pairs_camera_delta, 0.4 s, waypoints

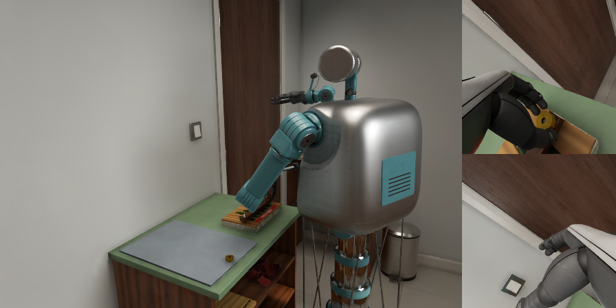R 212 -256 1507, -98 11 -15, -15 1 99, 96, tips 15 -12 123, 21 106 124, 4 106 125. L 178 187 1526, 4 97 24, 55 18 -82, 33, tips 15 -23 125, 24 -71 125, 7 -71 126. Base. Camera 615, -4 -97 -23

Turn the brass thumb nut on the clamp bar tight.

R: position x=+0 y=+0 z=+0 | L: position x=+1 y=+1 z=-1 rotation rx=-0.4 ry=-1.9 rz=-0.1 grip=+1 thumb thumb_x=+0 thumb_y=+0 thumb_z=+0 index index_x=+0 index_y=+1 index_z=+0 middle middle_x=+0 middle_y=+0 middle_z=+0 | base forward=+0 left=+0 turn_left=+0.0
